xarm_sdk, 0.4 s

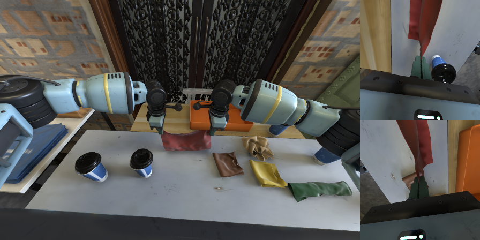R 517 -123 201, 0 1 -100, 100 -1 0, 2. L 515 113 196, 0 0 -100, -100 1 0, 2. Base. Head 3 45. Camera 160 4 631, 71 4 -71, 5 -100 0
right.set_servo_cartesian([517.2, -122.9, 201.3, -180.0, -0.3, 89.7])
right.set_gripper_position(13)
left.set_servo_cartesian([514.7, 112.7, 195.9, -179.8, 0.2, -90.6])
left.set_gripper_position(14)
base.move(0.0, 0.0, 0.0)
head.move(3.1, 45.0)

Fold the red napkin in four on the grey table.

right.set_servo_cartesian([473.9, -123.2, 169.2, -179.7, -0.3, 89.7])
right.set_gripper_position(0)
left.set_servo_cartesian([469.6, 112.6, 164.9, -180.0, 0.1, -90.6])
left.set_gripper_position(36)
base.move(0.0, -0.2, 0.0)
